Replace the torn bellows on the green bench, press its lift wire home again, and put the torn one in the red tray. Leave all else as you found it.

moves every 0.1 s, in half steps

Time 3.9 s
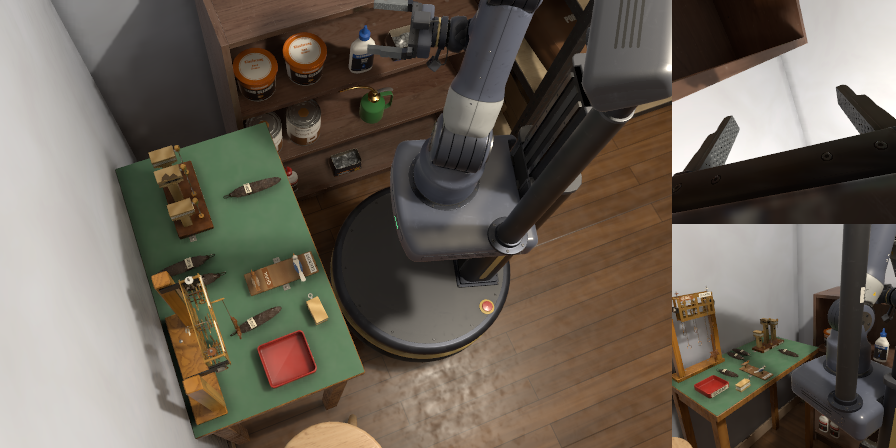C568 R533785478401507514486500401110e584703439

R500500500500500500460
R494502498504498498460
R490506494510494495460
R478512486522486490460
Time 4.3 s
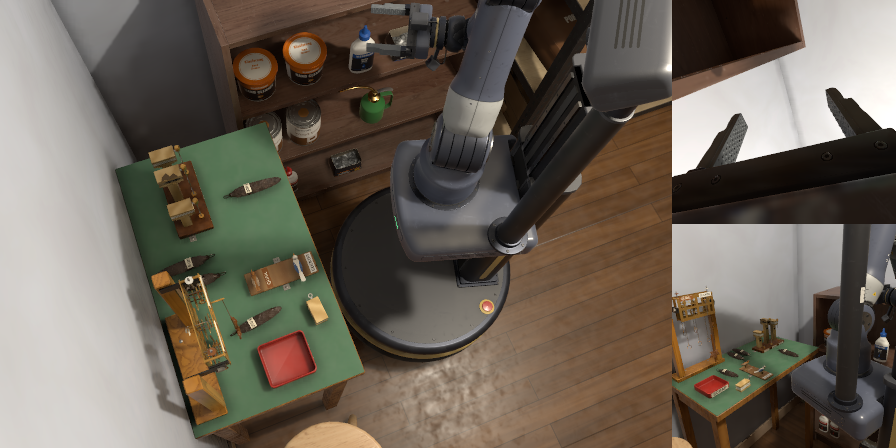C568 R531786477401509511489505401085e584703440

R468518479535480485465
R462524474542474483500
R461524471544472483500
R461524471546470485500
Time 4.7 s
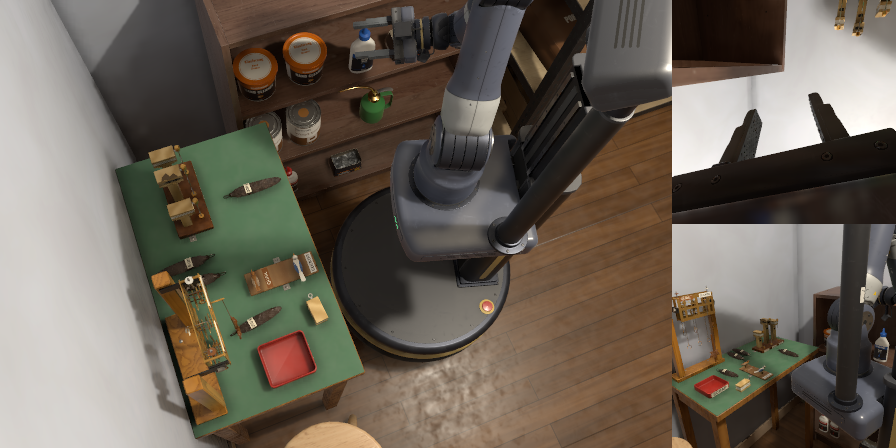C568 R523791472402519496511536407055e580703440

R463524470547470486500
R466524469548468489500
R468524469548466492500
R470524471548466492500
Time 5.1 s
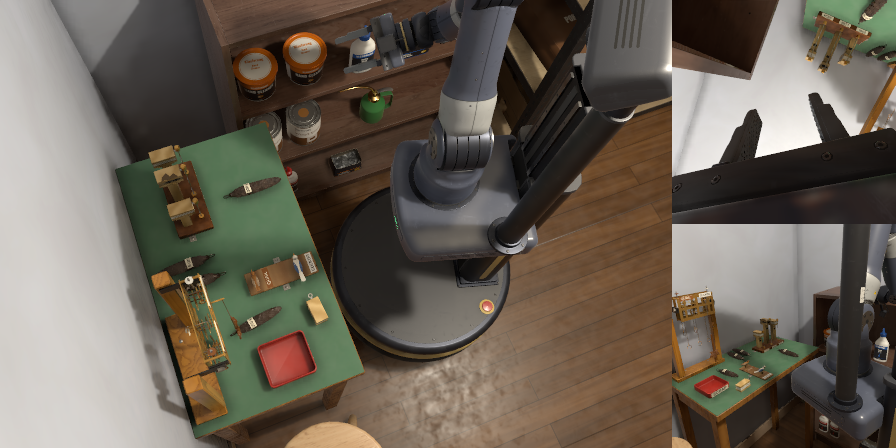C568 R516796465407531482535564432055e575702439

R473522470545468495500
R473520470547466496500
R473520470545464497500
R476520470545464500500
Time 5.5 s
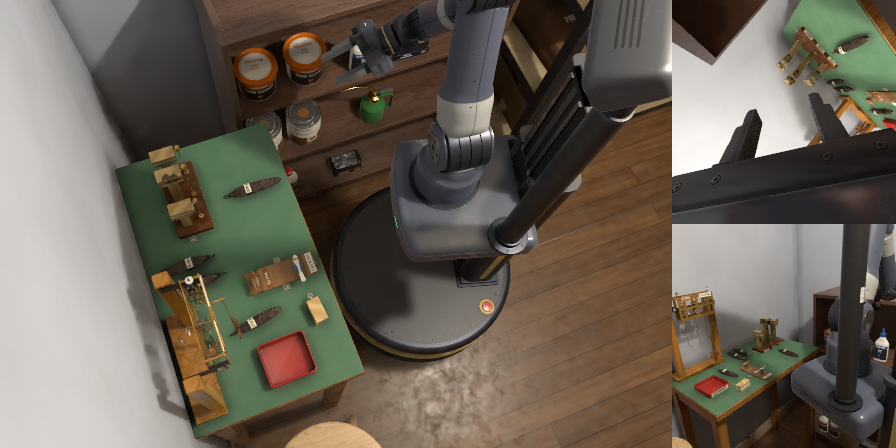C568 R510801459414541471550581469055e571702438

R477520472544464502500
R477518472544462502500
R477516472544462502500
R479516473543462503500
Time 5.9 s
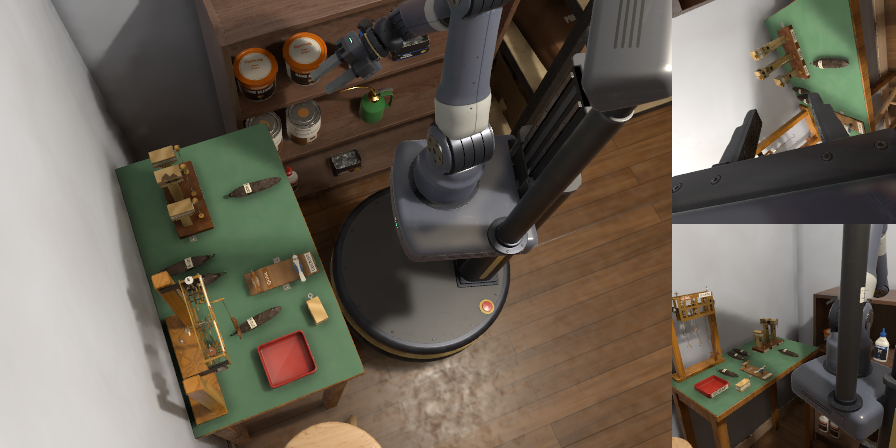C568 R505805453423551463551585512055e568702436

R479516473543460506500
R480516474542460508500
R480516474540460509500
R482514476540460509500
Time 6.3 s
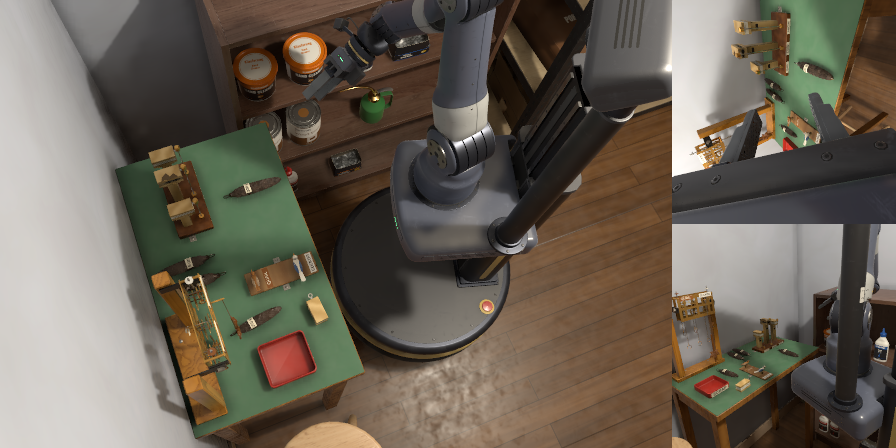C568 R500809447431559458536578551055e564702434

R482512476540460509500
R480512474539458510500
R480512474536458511500
R482510476536458511500
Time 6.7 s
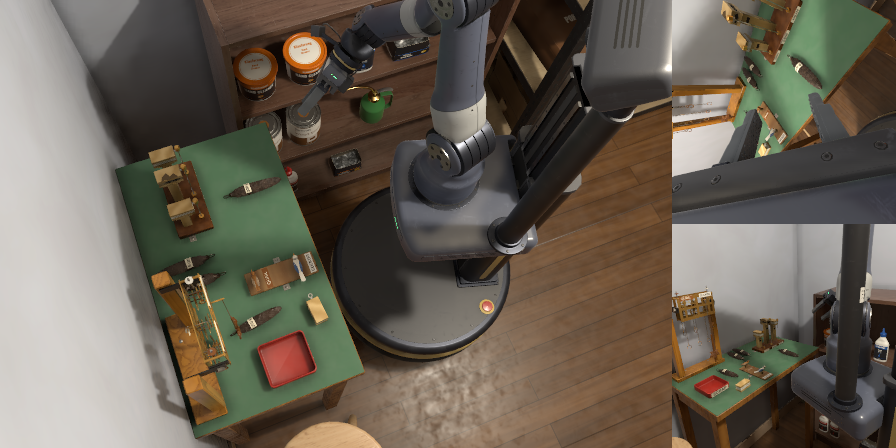C568 R496811441440567456509561579055e561702432

R482510476538458512500
R482510476536458513500
R480508477533458514500
R480506477533456514500
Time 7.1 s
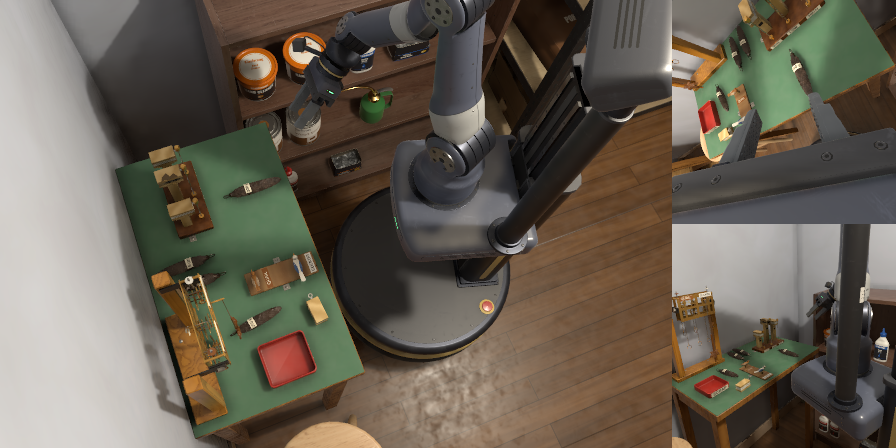C568 R492814436448573456476536590055e559702429

R480506474535456515500
R480504474534456516500
R480504474534456516500
R480504474532456515500
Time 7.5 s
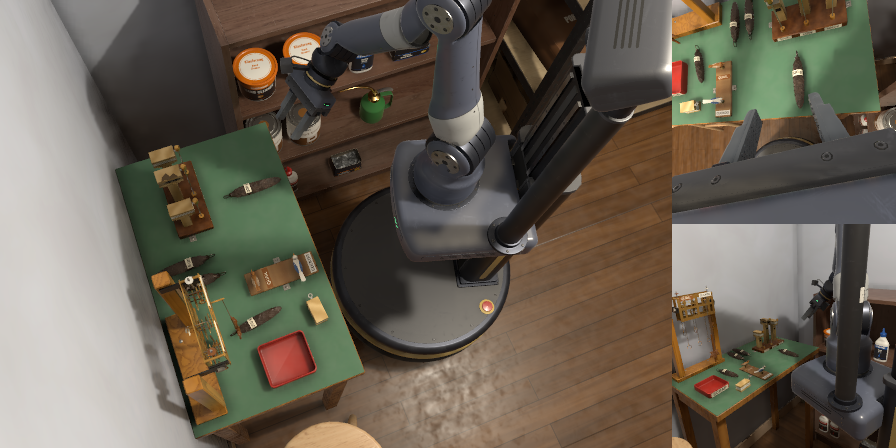C568 R487815430453578459444509582055e557701426

R480502471532454515500
R480500474529456515500
R482500476526460515500
R485500481521468513500
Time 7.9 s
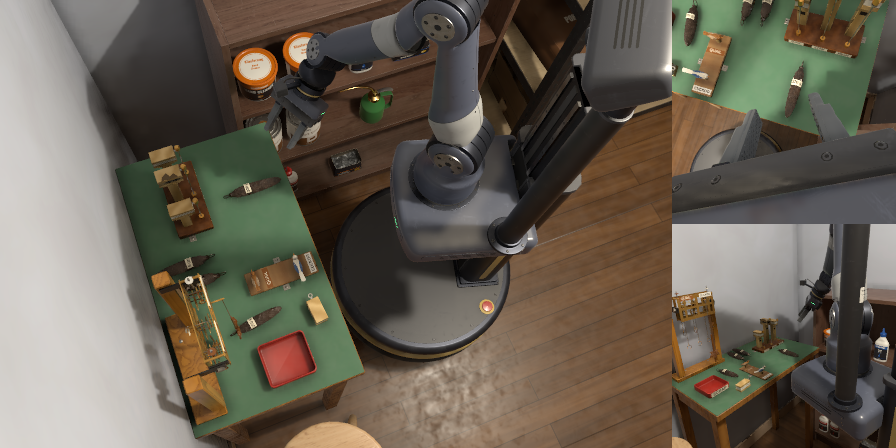C568 R483815425456581462421485559055e556701423

R492500488513480509500
R495500493507490504500
hold
hold
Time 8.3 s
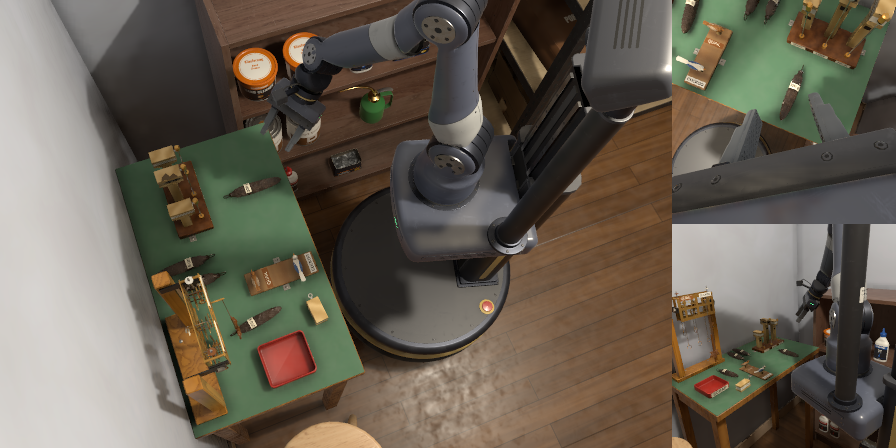C568 R482815423457582463417480553055e555701422

R500500500
R490502499496506502500
R474506496493514502500
R450512493489526501500
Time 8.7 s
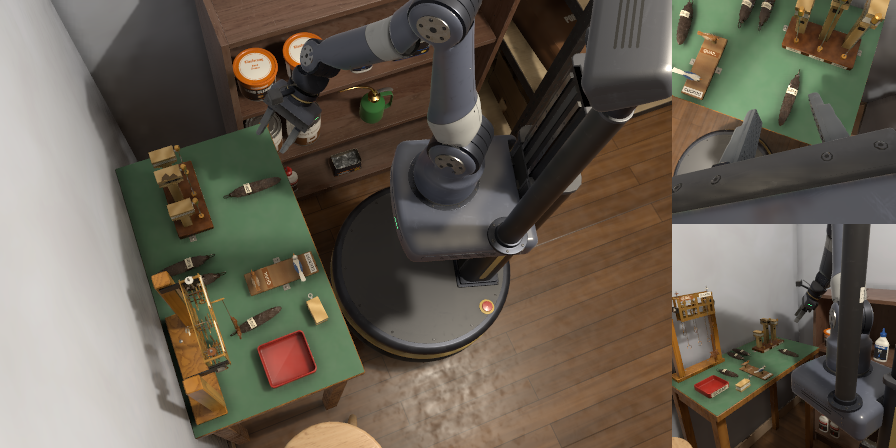C568 R478816423454580463422482559055e553702423

R427516489483536501500
R414520488479542503500
R409520488479546503500
R413520489480546504500
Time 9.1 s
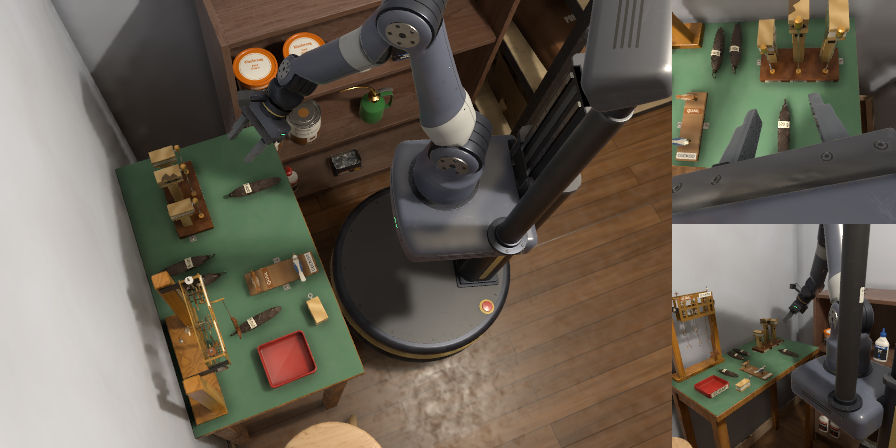C568 R459821420442575468445492583055e541707424

R421518489480542504500
R443512492485530502500
R466506496492518500500
R484502499496510502500
